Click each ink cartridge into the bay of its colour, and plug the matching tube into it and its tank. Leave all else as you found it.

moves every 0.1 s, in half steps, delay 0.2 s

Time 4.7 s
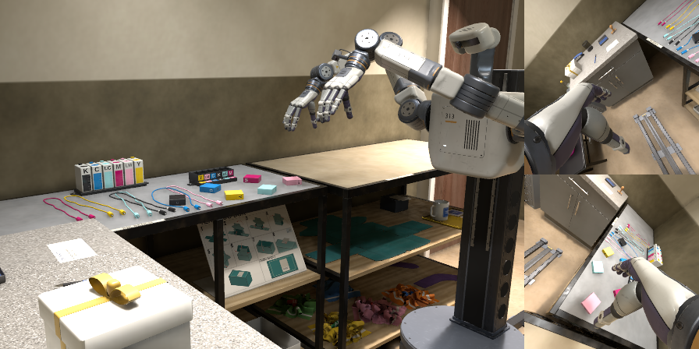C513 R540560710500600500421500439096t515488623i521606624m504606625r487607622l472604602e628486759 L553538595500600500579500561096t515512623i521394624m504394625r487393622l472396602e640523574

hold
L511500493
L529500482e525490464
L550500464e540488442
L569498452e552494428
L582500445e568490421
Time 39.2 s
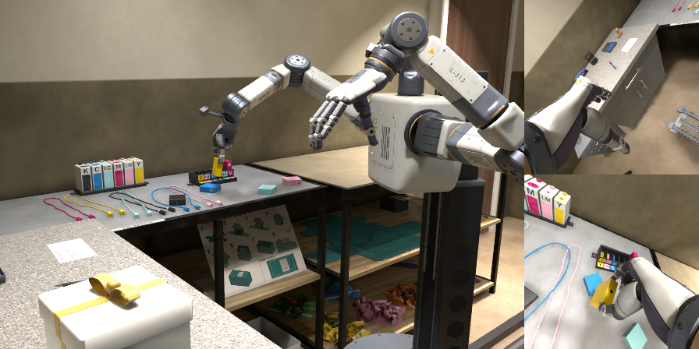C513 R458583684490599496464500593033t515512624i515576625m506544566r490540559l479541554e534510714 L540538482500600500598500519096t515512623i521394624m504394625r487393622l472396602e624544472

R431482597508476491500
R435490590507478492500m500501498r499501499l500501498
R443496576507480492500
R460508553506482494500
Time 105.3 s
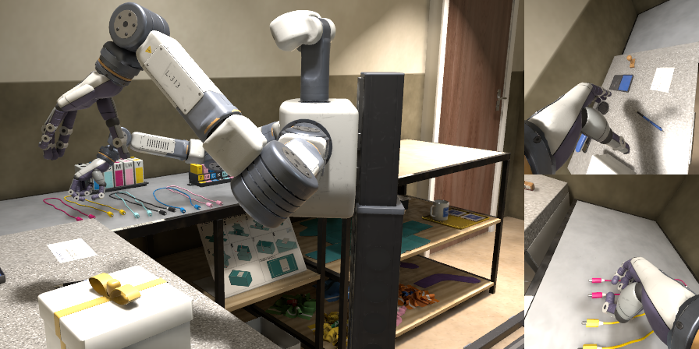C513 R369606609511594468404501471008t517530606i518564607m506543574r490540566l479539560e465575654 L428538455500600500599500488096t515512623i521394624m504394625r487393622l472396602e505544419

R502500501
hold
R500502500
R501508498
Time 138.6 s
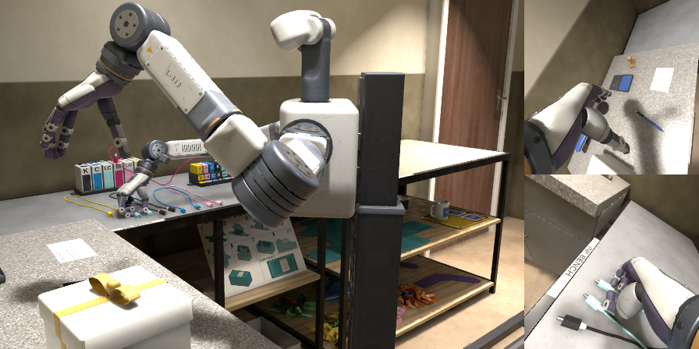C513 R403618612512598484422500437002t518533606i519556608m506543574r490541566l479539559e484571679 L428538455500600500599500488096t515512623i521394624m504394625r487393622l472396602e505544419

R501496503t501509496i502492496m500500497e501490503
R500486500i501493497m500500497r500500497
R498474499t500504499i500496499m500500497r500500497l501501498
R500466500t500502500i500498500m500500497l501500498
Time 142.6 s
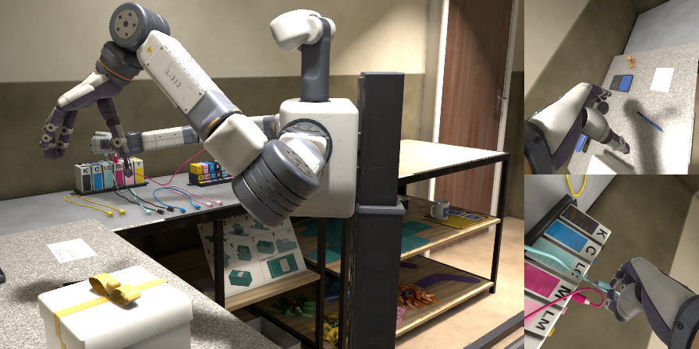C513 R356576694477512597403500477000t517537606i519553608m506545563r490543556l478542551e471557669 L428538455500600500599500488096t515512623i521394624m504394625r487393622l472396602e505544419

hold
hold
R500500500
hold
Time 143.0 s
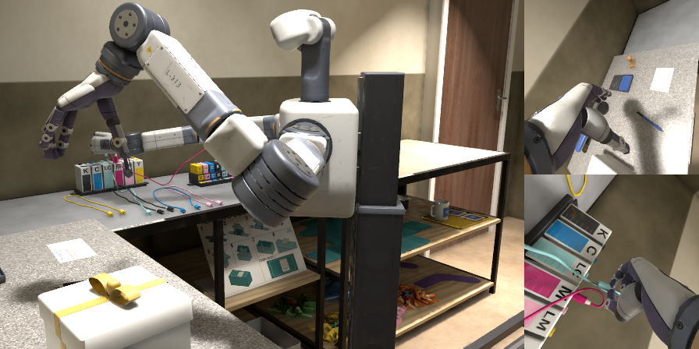C513 R356576695477512597403500477000t517537606i519553608m506545563r490543556l478542552e471557669 L428538455500600500599500488096t515512623i521394624m504394625r487393622l472396602e505544419

Rt501506497i501494497
R500508500502500508500i501493496
R501516498504500518500t501507497l500500499
R499520497504500521500
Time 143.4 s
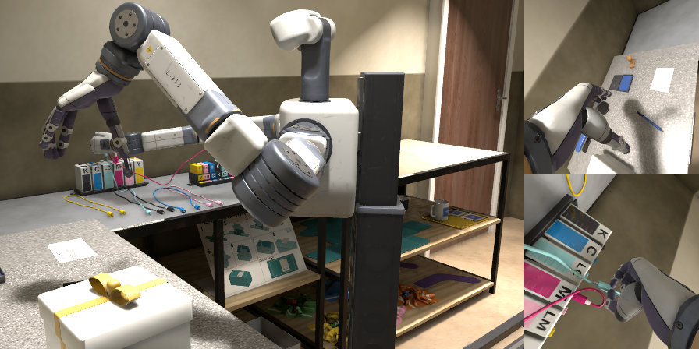C513 R356576695477512597403499477000t517537606i519553608m506545563r490543556l478542552e471557669 L428538455500600500599500488096t515512623i521394624m504394625r487393622l472396602e505544419

R498516499504500518500
R498514499503500511500
R500512500
R500512500e501498498
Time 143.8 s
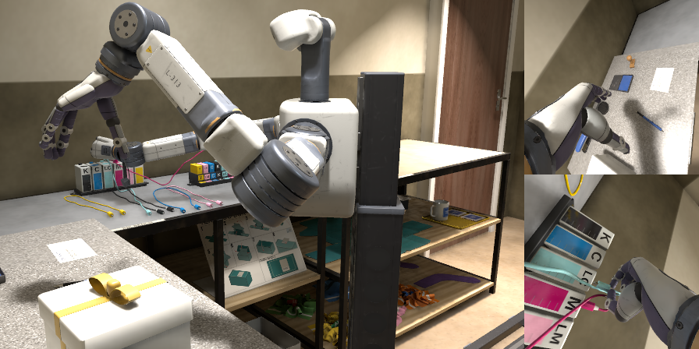C513 R356580694476506597404486477000t517537606i519553608m506545563r490543556l478542551e471563668 L428538455500600500599500488096t515512623i521394624m504394625r487393622l472396602e505544419

R500512500
R500514500500500500500t502508496m500500499
R499518502t503509495i502491495
R498520503t503510495i502490494
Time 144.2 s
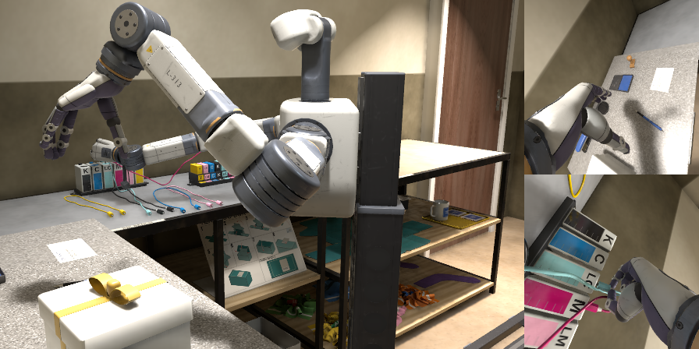C513 R356581694476505597404485477000t516537606i519553608m506545563r490543556l478542551e471563668 L428538454500600500599500488096t515512623i521394624m504394625r487393622l472396602e505544419

Rt503511494i502488493
Rt504513493i503487491
Rt504514492i503485490
Rt504516491i503483488
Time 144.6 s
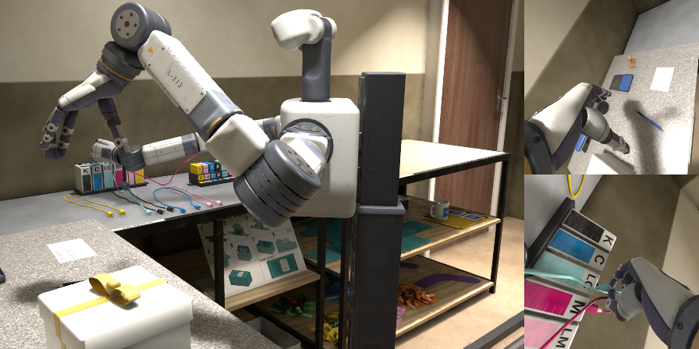C513 R356581694476505597404485477000t516538606i520554609m506545562r490543556l478542551e470563667 L428538454500600500599500488096t515512623i521394624m504394625r487393622l472396602e505544419

R502526505t505517490i504483488
R502534508t505517489i504482487
R504544509
R504552509
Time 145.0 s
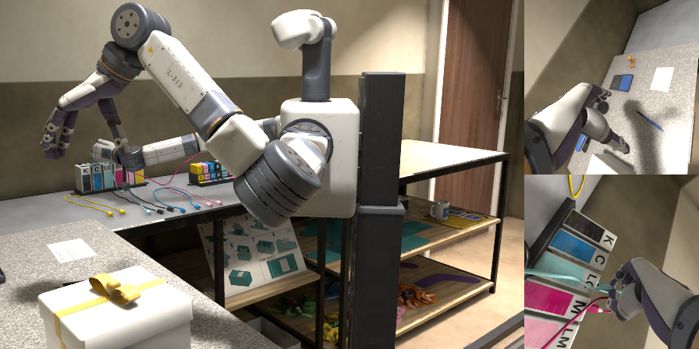C513 R356581694476505597404484477000t515539606i519554609m506545562r490543556l478542551e470563667 L429538454500600500599500488096t515512623i521394624m504394625r487393622l472396602e505544419

R501552510
hold
hold
hold
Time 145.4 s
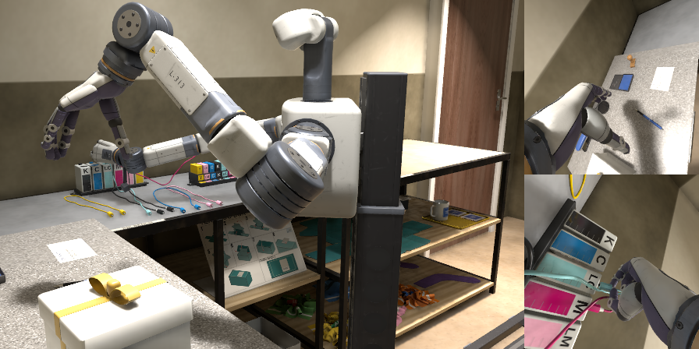C513 R356582694475504597404483476000t513541605i518556609m506545562r490543556l478542551e470564667 L429538453500600500599500488096t515512623i521394624m504394625r487393622l472396602e505543419

hold
R503552515t507517489i505478484
R503556515t507518488i505477483
R504560518t508518488
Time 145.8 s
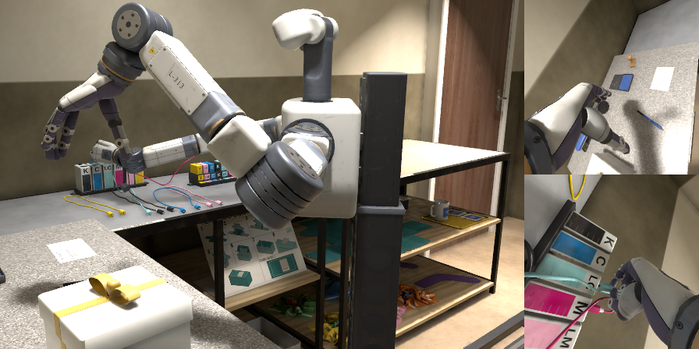C513 R356582694475505597404483476000t513541605i518556609m506545562r490543556l478542551e470564667 L429538454500600500599500488096t515512623i521394624m504394625r487393622l472396602e505544419

R504562521
hold
hold
hold
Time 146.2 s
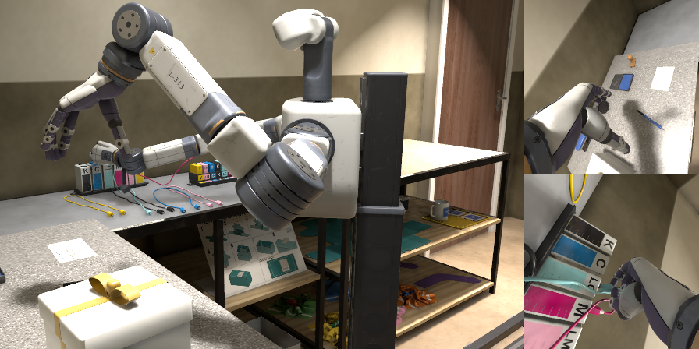C513 R356583693475505597405483476000t511543604i518557610m506545562r490543556l478542551e470565666 L429538453500600501599500488096t515512623i521394624m504394625r487393622l472396602e505544419

hold
hold
hold
hold
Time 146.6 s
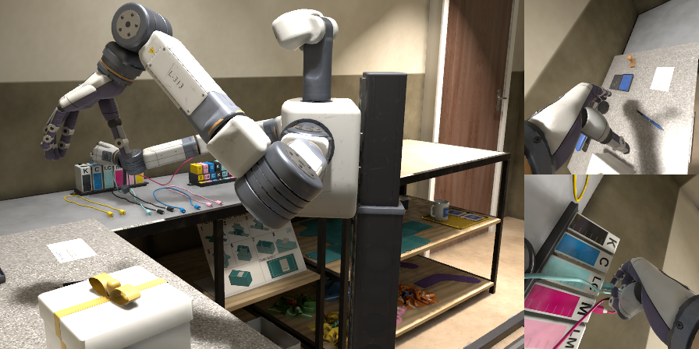C513 R357584695476505597404483477000t512544604i518557610m506545562r490543556l478542551e471565667 L429538454500600500599500488096t515512623i521394624m504394625r487393622l472396602e505544419

hold
R499524506
R499506502
R497502501
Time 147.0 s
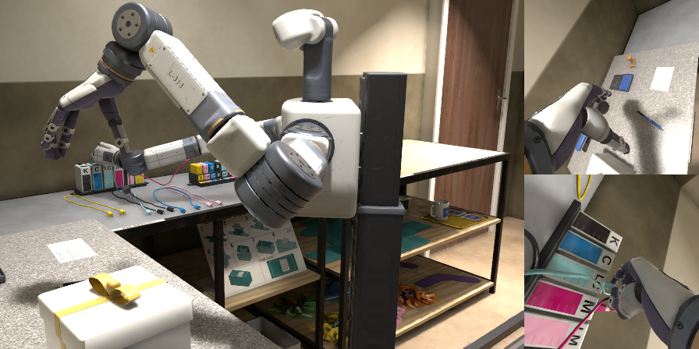C513 R357584695476505597404483477000t513543604i518557610m506545562r490543556l478542551e471565667 L429538454500600500599500488096t515512623i521394624m504394625r487393622l472396602e505544419

R499504502
hold
hold
R502518501i505476481
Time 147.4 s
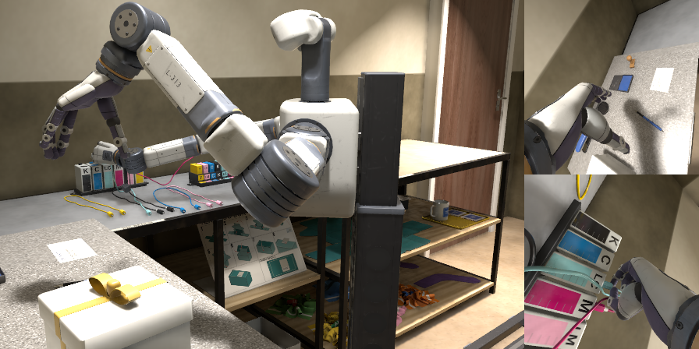C513 R357584695476506597404485477000t514542604i519556610m506545562r490543556l478542551e471564668 L428538455500600500599500488096t515512623i521394624m504394625r487393622l472396602e505544419

R505530503t506518489
R506544506
R508556507i506475480
R505558507
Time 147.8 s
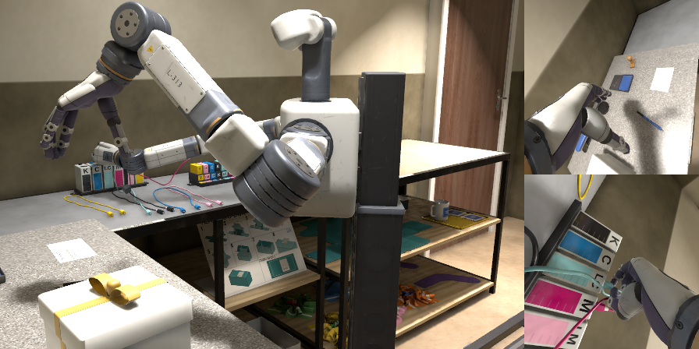C513 R357584695476505597404483477000t514543604i518556610m506545562r490543556l478542551e471565668 L429538454500600500599500488096t515512623i521394624m504394625r487393622l472396602e505543419

hold
hold
R500538504t507514490i506474481e504498505
R501520503t507511492i506477483
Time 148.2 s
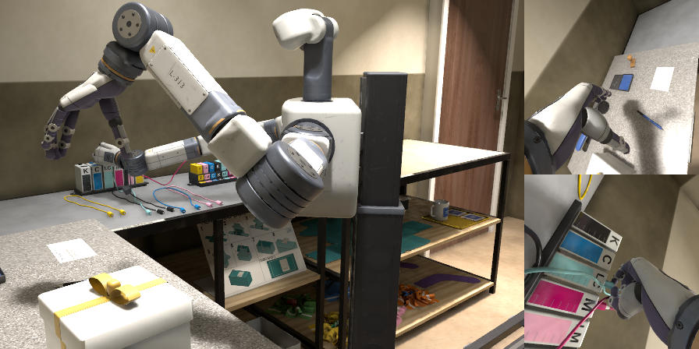C513 R358584695476504597404482477000t513544604i518558611m506545562r490543556l478542551e471566668 L429538454500600500599500488096t515512623i521394624m504394625r487393622l472396602e505543419

R500506500t506509494i505479486
R503496499t505508495i504480487
R503496499i504482488
Rt504508496i504483489
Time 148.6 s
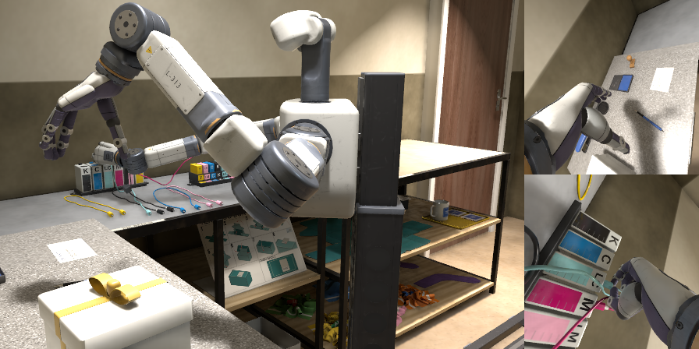C513 R358584695476506597404485477000t515543604i518557611m506545562r490543556l478542551e472564669 L428538455500600500599500488096t515512623i521394624m504394625r487393622l472396602e505544419

Rt503508496i503484489
Rt503507497i503484490
R500498500500500500500i503485490
hold
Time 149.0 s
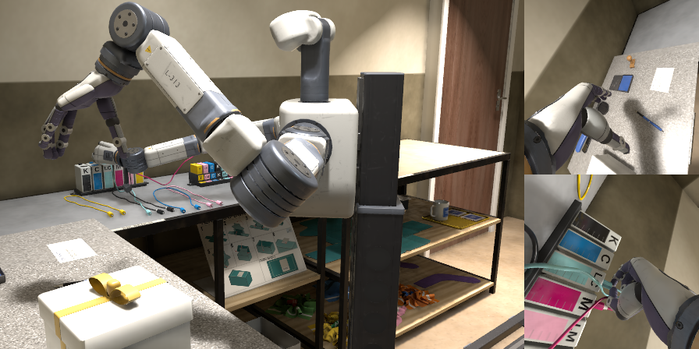C513 R358584695476506597404485477000t516542604i518556611m506545562r490543556l478542551e472564669 L428538455500600500599500488096t515512623i521394624m504394625r487393622l472396602e505544419

R502500501
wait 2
Rt502505498i501488492m500500502r500500501l500499501
R503502499t502498500i500497495m500499507r500499504l501499504
Rt501492502i497504496m500500508r500498509l501498507
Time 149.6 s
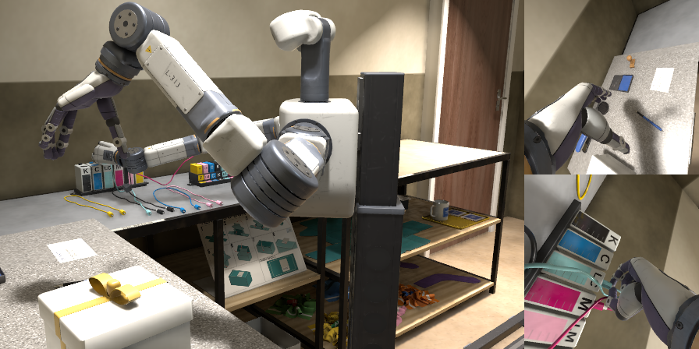C513 R358583695476506597404485477000t516541604i520556611m506545562r490543556l478542551e472563669 L428538455500600500599500488096t515512623i521394624m504394625r487393622l472396602e505544419

Rt500491503i494506497m500498508l501499505
Rt500491502i497505497m500500506
Rt500495501i498503499m500499504r500500502l500500502
Rt499499500i499501500
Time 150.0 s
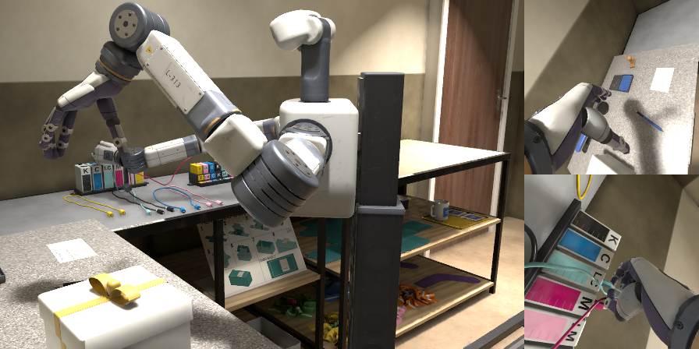C513 R358584695476506597404485477002t518536606i519560608m506544570r490541563l479540557e472564669 L428538455500600500599500488096t515512623i521394624m504394625r487393622l472396602e505544419

R500500500t500501500i500499501m500500501r500500501
hold
Rl500499501
R501500494
R504500484
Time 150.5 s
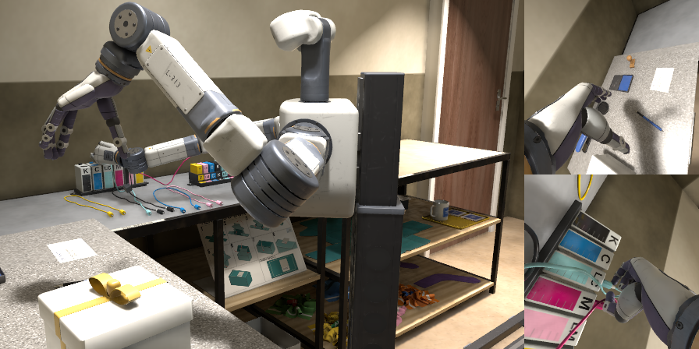C513 R358584695476506597404485477005t518532606i518562608m506543574r490541566l478540559e472564669 L428538455500600500599500488096t515512623i521394624m504394625r487393622l472396602e505544419

R509500468497498498500l501500500
R513500452492498498500
R524498433482496495500
R536498417471492490500
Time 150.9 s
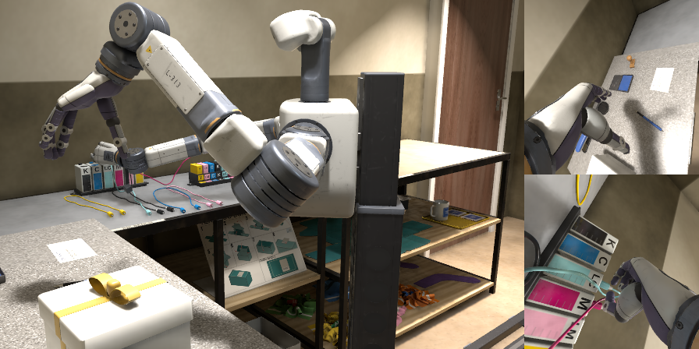C513 R359584690475508597404486476005t518532606i518562608m506543574r490541566l479539559e473564670 L428538455500600500599500488096t515512623i521394624m504394625r487393622l472396602e505544419

R550500416458488485500e527478534
R559502421449486480500e534476538
R564502424444486477500e540478539
R563504425441486478500
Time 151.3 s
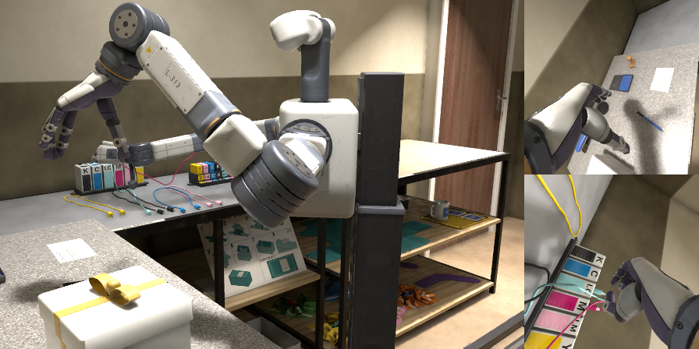C513 R368585673470533590405488473005t518532606i518562608m506543574r490541566l479539559e479560677 L428538455500600500599500488096t515512623i521394624m504394625r487393622l472396602e505544419

R562508427440486475500
R562512427441486474500
R562516427441486474500
R561522429441488474500
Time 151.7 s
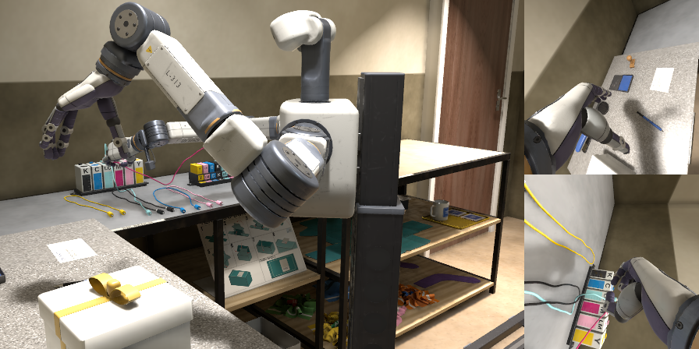C513 R382587656471571564406491467005t518532606i518562608m506543574r490541566l479539559e486558683 L428538455500600500599500488096t515512623i521394624m504394625r487393622l472396602e505544419

R558526430442490472500
R559530428443488470500
R558534430443488470500
R556536430443490470500e520516509
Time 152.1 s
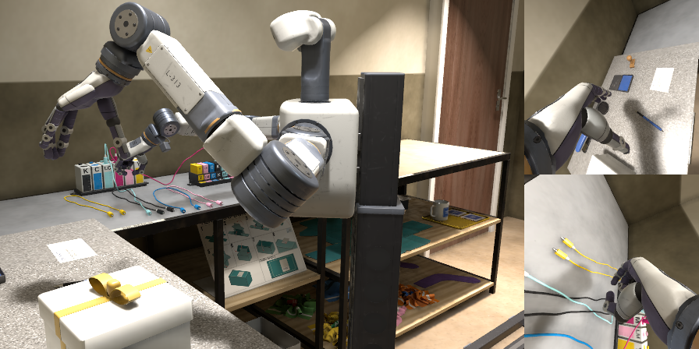C513 R395593639483595527408495461005t518532606i518562608m506543574r490541566l479539559e491560686 L428538455500600500599500488096t515512623i521394624m504394625r487393622l472396602e505544419

R546540443448492470500
R533544459454494472500
R517544478462494478500
R505536491474496485500
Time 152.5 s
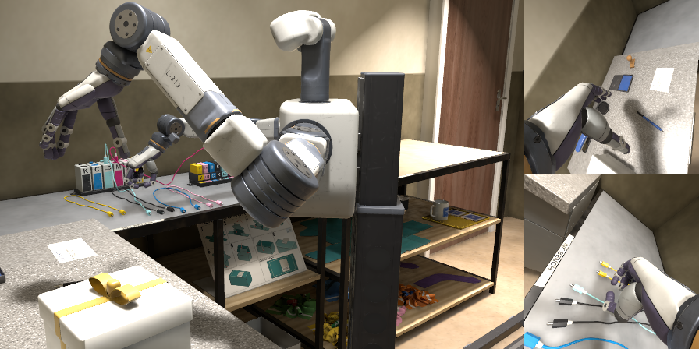C513 R407601624504599489411499455005t518532606i518562608m506543574r490541566l479539559e494564687 L428538455500600500599500488096t515512623i521394624m504394625r487393622l472396602e505544419

R500522500484498491500
R500508500
hold
hold
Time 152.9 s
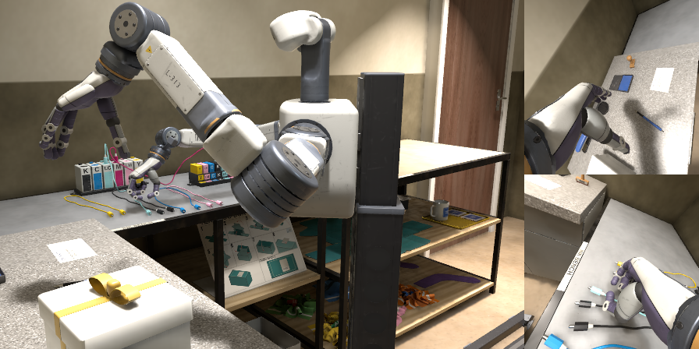C513 R409607622514595473412500453005t518532606i518562608m506543574r490541566l479539559e495568687 L428538455500600500599500488096t515512623i521394624m504394625r487393622l472396602e505544419

R501508498t500497500i500502500
R503518495
R505530491
R506536490498502499500
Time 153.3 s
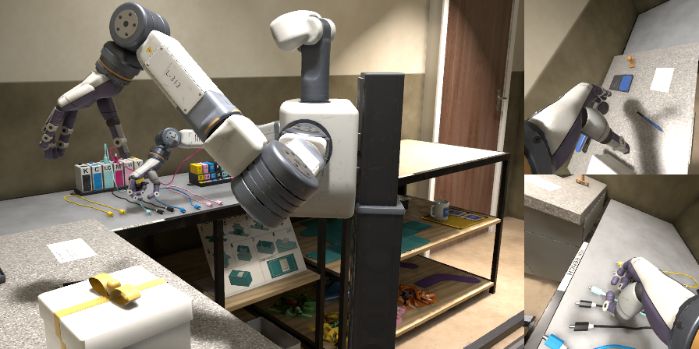C513 R409608621514595473412500453007t518531606i518563608m506543574r490541566l479539559e495568687 L428538455500600500599500488096t515512623i521394624m504394625r487393622l472396602e505544419

R504536493
R502530497
R500524500
R500514500
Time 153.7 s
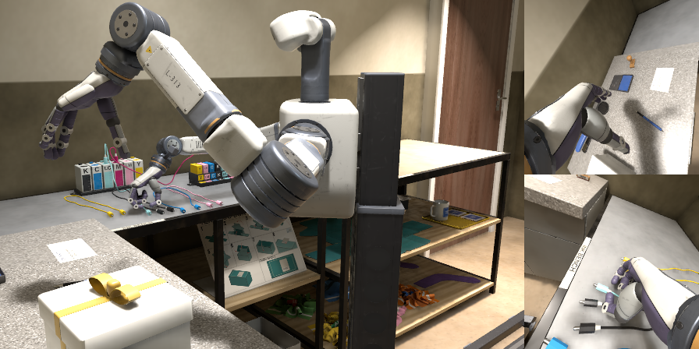C513 R410615620514595472411500454009t518530606i518564608m506543574r490541566l479539559e496571686 L428538455500600500599500488096t515512623i521394624m504394625r487393622l472396602e505544419

hold
hold
hold
R500506500t499505500i500495500
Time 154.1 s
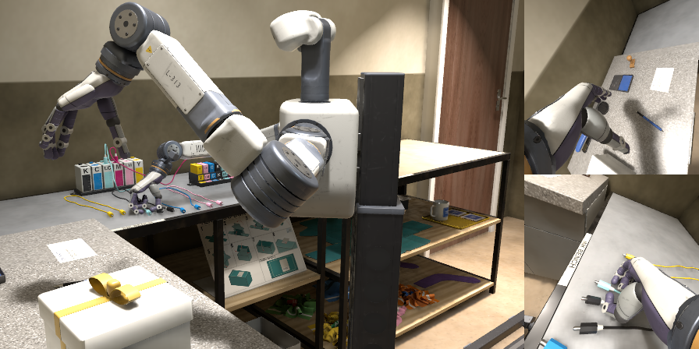C513 R410618620514595472411500454009t518530606i518564608m506543574r490541566l479539559e496572686 L428538455500600500599500488096t515512623i521394624m504394625r487393622l472396602e505544419

Rt500505500
R500508500i501495500
R500508500i501495500
Ri501495500
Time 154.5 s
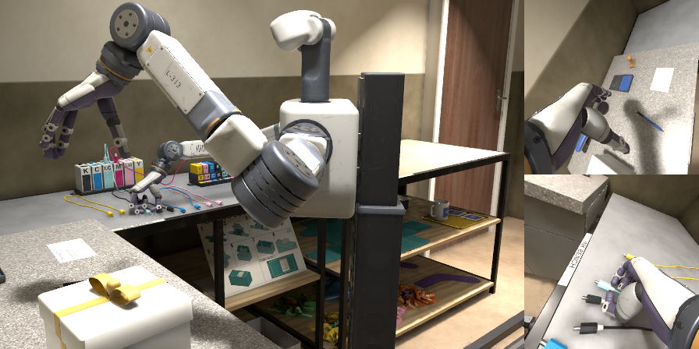C513 R410618620514595472411500454004t518533606i518560608m506543574r490541566l479539559e496572686 L428538455500600500599500488096t515512623i521394624m504394625r487393622l472396602e505544419

Rt499502500i500495500
Rt499503500i500495500
R500506500t499500500i499500500
R500502500t500503498i501497498m500500499r500500499
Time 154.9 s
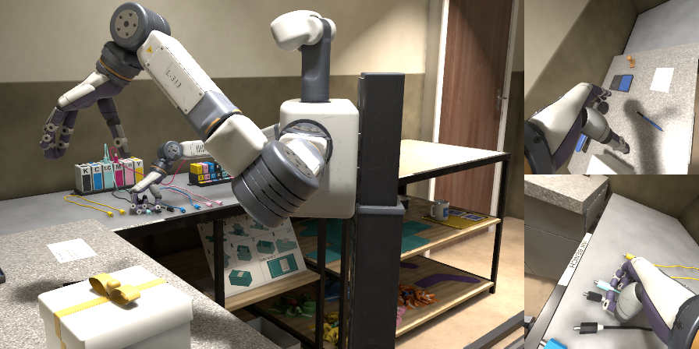C513 R410618620514595472411499454000t518534606i519555608m506543574r490541566l479539559e496572686 L428538455500600500599500488096t515512623i521394624m504394625r487393622l472396602e505544419

R500494500t500507497i501493496m500500497r500500497l500500498
R500482500t501510496i502490495
R500470500t500506497i501494497m500500497r500500497l501500497
R500464500t500504499i500496499m500500497r500500497
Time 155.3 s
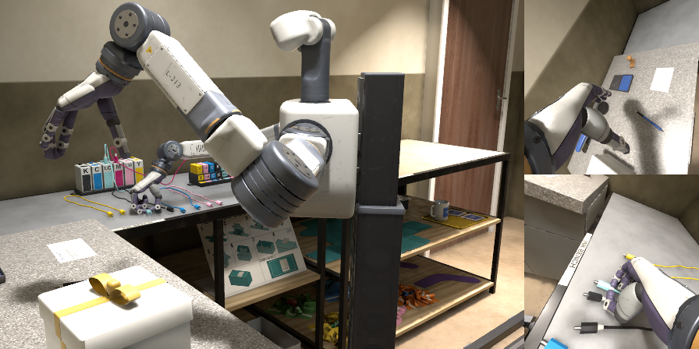C513 R410617620514595472411500454000t518535606i519553607m507543573r490541564l479539558e496571686 L428538455500600500599500488096t515512623i521394624m504394625r487393622l472396602e505544419

R500462500m500500497l501501498
R500470500i501496498m500500497r500500497l500500498e496482502
R500478500m500500497l500500498
R500486500
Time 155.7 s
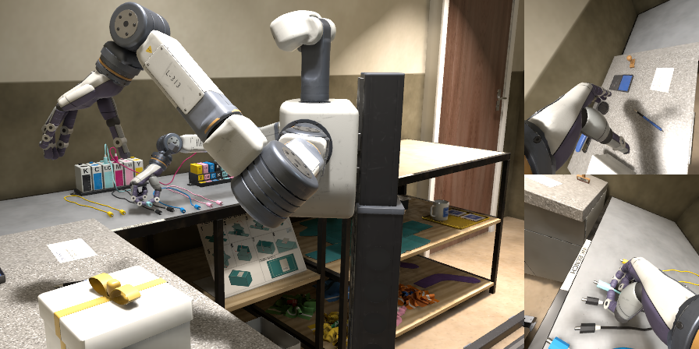C513 R410610619514595472411500454000t517535606i519553608m507544569r490540561l479540555e495568687 L428538455500600500599500488096t515512623i521394624m504394625r487393622l472396602e505544419

R500496500t501505498m500500497r500501497l500501498
hold
hold
Rm500501498r500501499l500501499
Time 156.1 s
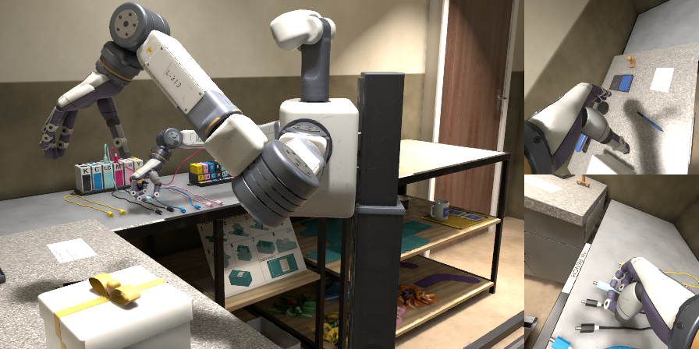C513 R410607620514595472411500454000t517536606i519553608m507544566r490541559l479540553e495567687 L428538455500600500599500488096t515512623i521394624m504394625r487393622l472396602e505544419

R501498503502500501500
R506480510509502505500
R512460523520506509500
R525452549527508513500
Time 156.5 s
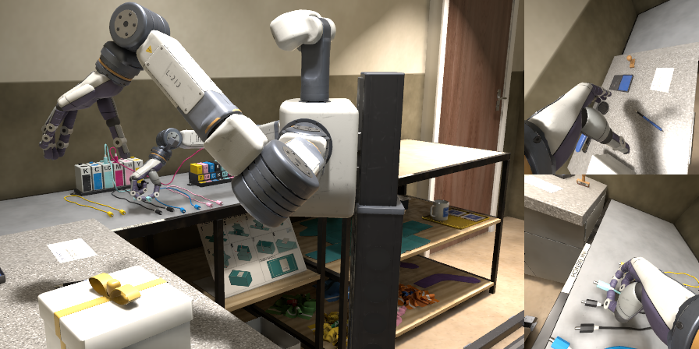C513 R411607620514595473411500454000t518536606i519553608m507545564r490542557l478541552e496566687 L428538455500600500599500488096t515512623i521394624m504394625r487393622l472396602e505544419

R538454579533510514500i501495497r499501499
R547460596535510515500t501506497i501494497
R547462600536510514500t501507496i501493496l500501499
R546462602536510514500t501508496i501492496
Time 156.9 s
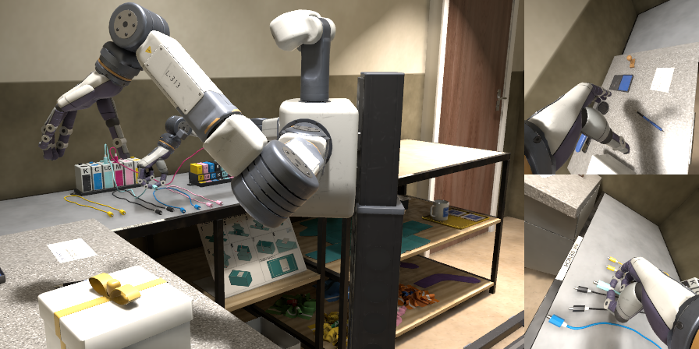C513 R416597633503600493408500460000t518536606i520553608m507545563r490542557l478541552e507559694 L428538455500600500599500488096t515512623i521394624m504394625r487393622l472396602e505544419

R545464599536510514500t501509496i501492495
R547466600539510513500t501510495i501491494
R547468600540510511500
R547470603540510511500
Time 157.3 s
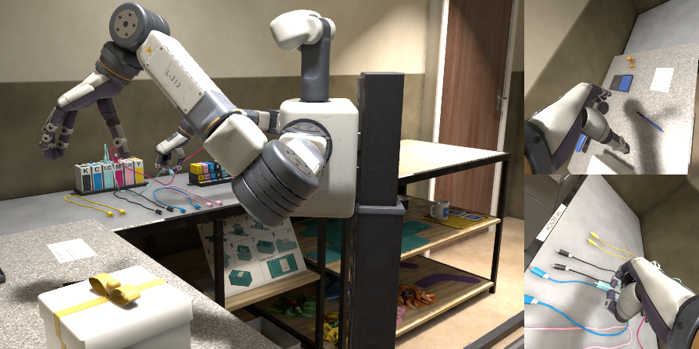C513 R426589656492598520406499467000t518536606i519552608m507545563r489543556l478542551e523553699 L428538455500600500599500488096t515512623i521394624m504394625r487393622l472396602e505544419

R546476602538510510500t502509496i498492495m500500499
R546480605539510508500t502505498i497495498r500501499
R546482602539512508500t502504498i496497498
R546486605541512509500e571480492
